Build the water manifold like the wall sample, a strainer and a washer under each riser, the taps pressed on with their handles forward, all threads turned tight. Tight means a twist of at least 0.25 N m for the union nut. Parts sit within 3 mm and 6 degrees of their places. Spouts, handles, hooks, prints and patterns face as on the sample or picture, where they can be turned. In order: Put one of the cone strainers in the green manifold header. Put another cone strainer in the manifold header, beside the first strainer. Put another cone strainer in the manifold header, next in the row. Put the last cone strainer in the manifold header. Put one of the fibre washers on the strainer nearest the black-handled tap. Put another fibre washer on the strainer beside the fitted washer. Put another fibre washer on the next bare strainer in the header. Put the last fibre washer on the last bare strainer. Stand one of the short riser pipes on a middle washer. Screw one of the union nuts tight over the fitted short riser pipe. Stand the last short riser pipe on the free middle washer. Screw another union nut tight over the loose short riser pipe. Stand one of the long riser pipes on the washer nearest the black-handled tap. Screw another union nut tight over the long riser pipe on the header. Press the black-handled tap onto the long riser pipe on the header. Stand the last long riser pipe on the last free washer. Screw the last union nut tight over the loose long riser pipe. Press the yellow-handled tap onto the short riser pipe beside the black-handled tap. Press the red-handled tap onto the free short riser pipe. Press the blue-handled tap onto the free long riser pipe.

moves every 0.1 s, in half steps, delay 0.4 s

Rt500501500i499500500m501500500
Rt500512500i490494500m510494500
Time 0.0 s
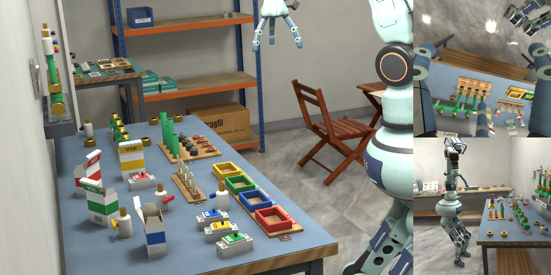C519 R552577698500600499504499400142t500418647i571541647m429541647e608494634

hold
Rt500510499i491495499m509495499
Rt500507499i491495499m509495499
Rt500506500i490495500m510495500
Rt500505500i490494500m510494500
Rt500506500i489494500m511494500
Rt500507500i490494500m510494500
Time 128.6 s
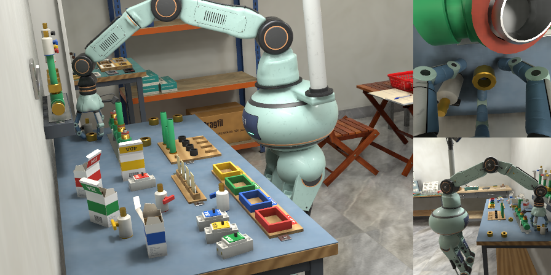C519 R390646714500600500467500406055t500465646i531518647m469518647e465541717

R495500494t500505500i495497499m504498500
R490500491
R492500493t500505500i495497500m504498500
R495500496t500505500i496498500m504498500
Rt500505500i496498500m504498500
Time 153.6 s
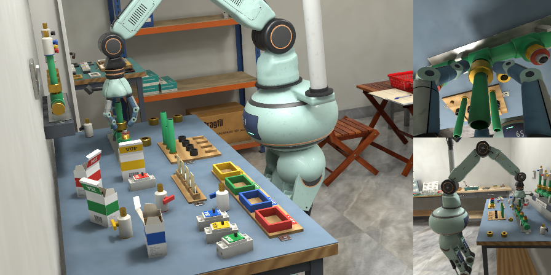C519 R423627673500600500544500590042t500469647i523514646m474514647e487511698

R500500500501394498500
R500500500501394498500
R500500500500394500500
R500500500500392500500
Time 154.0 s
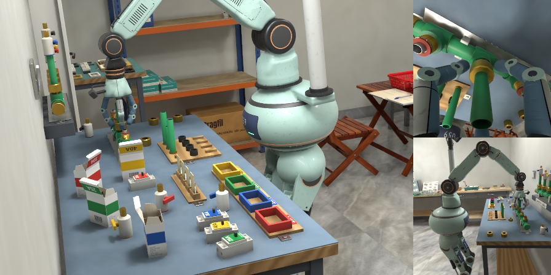C519 R423627673499600500466500594045t500469647i526515646m473515647e487511698

R500500500500396500500
R500500500500392500500
R500500500500392500500
R500500500502394501500
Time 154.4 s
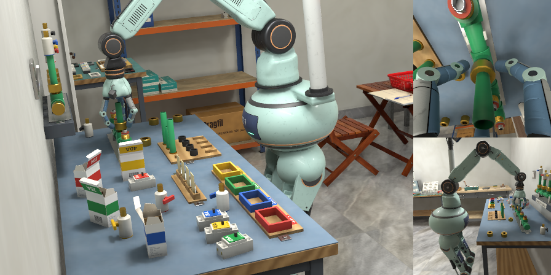C519 R423627673500600500408500540046t500469647i527515646m473515647e487511698

R500500500502396501500
R500500500500392500500
R500500500501394498500
R500500500500394500500
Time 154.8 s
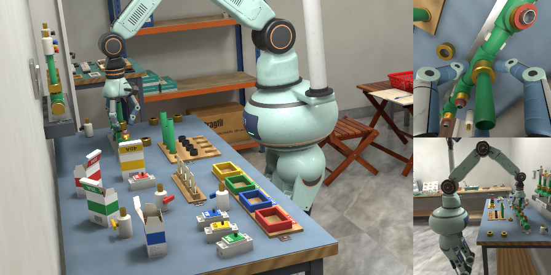C519 R423627673500600500408500461046t500469647i527515646m473515647e487511698

R500500500500394500500
R500500500502394501500
R500500500502392501500
R500500500500392500500
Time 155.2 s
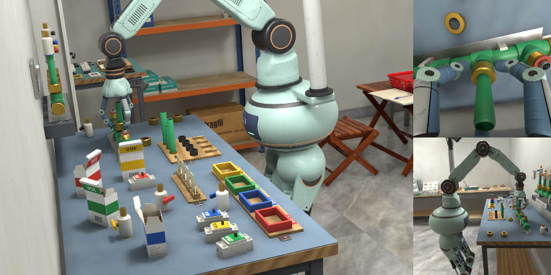C519 R423627673500600500466500406046t500469647i527515646m473515647e487511698

R500500500500392500500
R500500500500392500500
R500500500502392501500
R500500500502394501500
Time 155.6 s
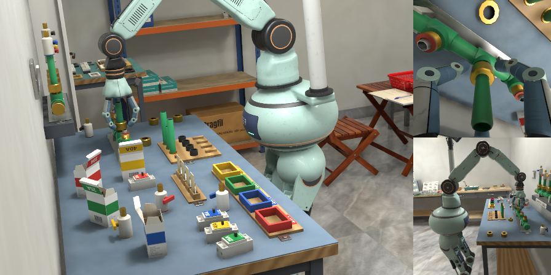C519 R423626673500600500544500410046t500469647i527515646m473515647e487511698

R500500500500408500500
R500500500500426500500
R499500502500456500500
R500500500
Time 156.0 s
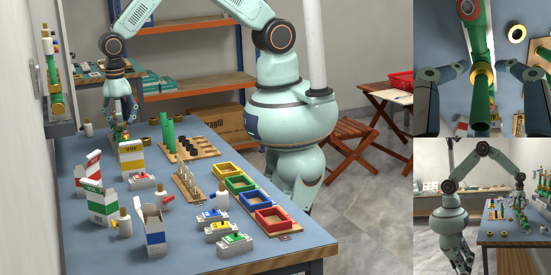C519 R423627673500600500596500471046t500469647i527515646m473515647e487511698

hold
hold
Rt500505500i496498500m505498500
hold
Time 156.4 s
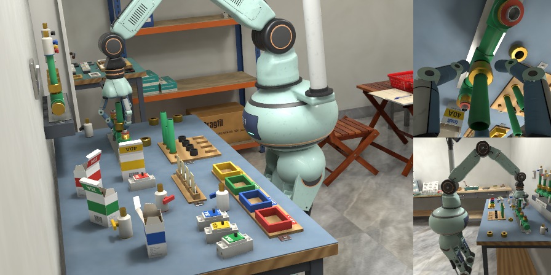C519 R423626673500600500599500517046t500469647i527515646m473515647e487511698

Rt500505500i496498500m505498500
Rt500501500i496498500m505497500
Ri496498500m501500499
Ri496498500
Rt500502499i499500500m503498499
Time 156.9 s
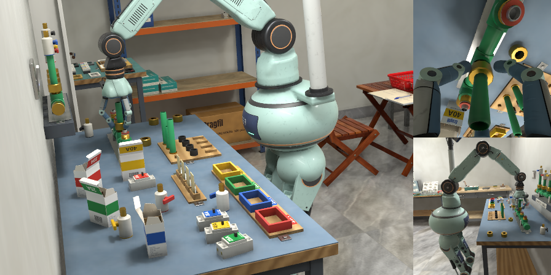C519 R423627673500600500599500516039t500473647i524514646m476514647e487511698

Rt500508497i493496497m511494496
Rt500513495i488493493m517490493
Ri487492493
R499500502500504500500
R499500502500532500500i488493494
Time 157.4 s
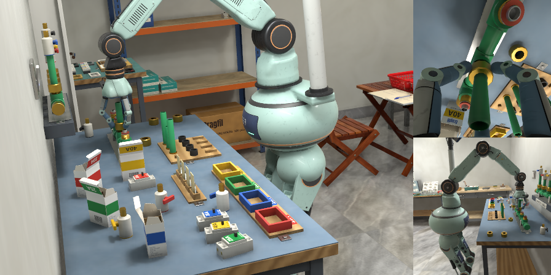C519 R423627673500600500599500516034t500474647i520512647m478513647e487511698

R500500500500562500500i487492494m516490493
R500500500500588500500t500514495i485492493m518489492
R499500502500600500500t500512496i487493494m515490493
R499500502500608500500m515489493
R499500502500610500500t500513495i484491493m517488492
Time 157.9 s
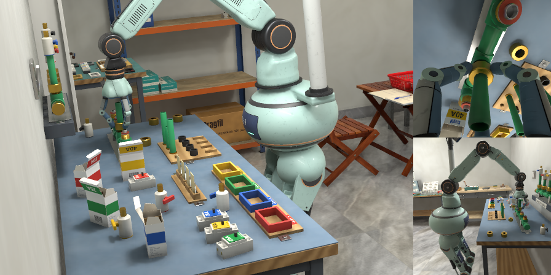C519 R423627673500600500600500507033t500475646i520511646m479513647e487511698

R499500502500606500500t500514494i483490491m519486490
R499500502500608500500t500515494i481489490m520486489
R499500502500608500500
R499500504500608500500t500514494m520485489
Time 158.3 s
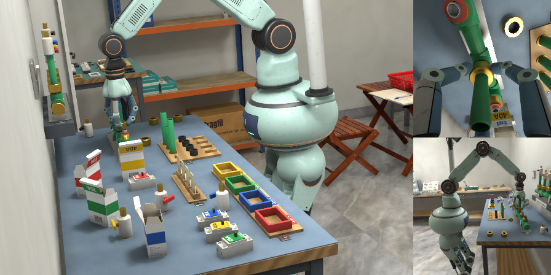C519 R423627673500600500579500438033t500476646i520512646m479514647e487511698

R499500504498608499500
R499500504498610499500
R501500504500610500500
R501500504500608500500
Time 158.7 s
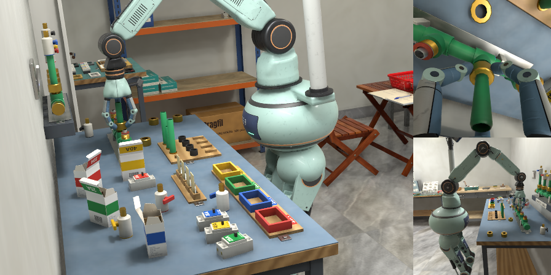C519 R423627673500600500510500400032t500476646i520512646m479514647e487511697

R501500504500608500500
R501500504500606500500i480490490m518484489
R501500504500608500500
R501500504500608500500
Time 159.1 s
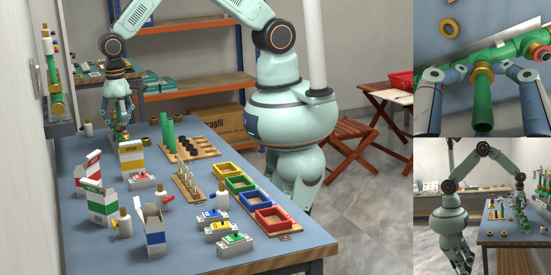C519 R423627673500600500434500425032t500476646i520512646m480514647e487511698

R501500504500610500500
R503500505500608500500i479492490m517484490
R503500505500606500500
R503500503500606500500
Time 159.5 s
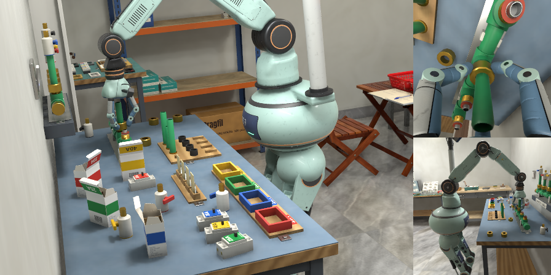C519 R423627673500600500400500496032t500476646i521512646m480514647e487511697

R503500503500608500500
R503500503500610500500
R503500503500606500500
R503500503500606500500
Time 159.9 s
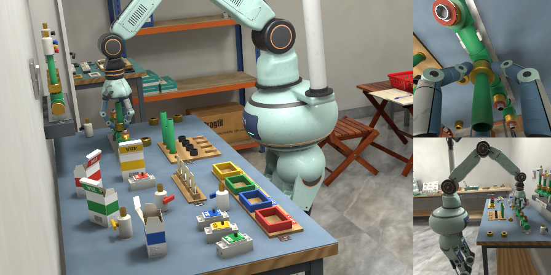C519 R423627673500600500429500571032t500475646i521511646m480513646e487511698

R501500502500606500500
R502500501500606500500
R502500501500596500500
R502500501500576500500
